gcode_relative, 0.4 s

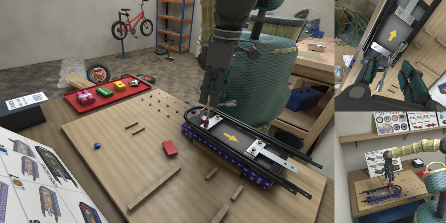R 594 184 183, 1 0 -100, 94 34 1, 54. Camera 978 428 415, -55 -62 -56, -77 64 5

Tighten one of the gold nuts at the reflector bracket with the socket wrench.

G91 G1 X-0.7 Y-0.1 Z23.2 A-0.6 B0.5 C43.7 S54.1
